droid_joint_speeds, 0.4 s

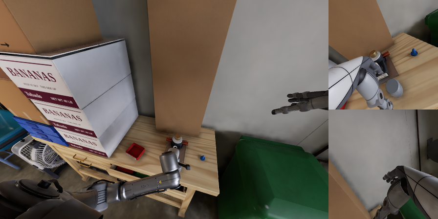R joints 38 65 4 130 -125 88 -77, 571 -254 563, 53 60 -60, 77 -64 4, 104, tips 9 -10 133, 25 112 135, 7 113 135, -11 113 131. L joints 12 21 -53 114 -10 -85 70, 499 76 88, 1 -9 -100, -99 -16 1, 56, tips 10 -1 134, 16 -99 138, 6 -47 80, -11 -44 71. Torso joints 898. Camera 137 26 789, 74 26 -62, 33 -94 0

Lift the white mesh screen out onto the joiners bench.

[0.00, 0.00, 0.00, -0.01, 0.00, -0.01, -0.01, 0.00, 0.000, 0.000, 0.000, 0.000, 0.000, 0.000, 0.000, 0.000, 0.000, 0.000, 0.000, 0.000, -0.47, 0.10, 0.48, 0.07, 0.01, 0.89, 0.49, 0.64, 0.005, -0.033, 0.000, 0.000, 0.018, -0.001, 0.000, 0.000, 0.000, 0.000, 0.000, 0.000, -0.001]
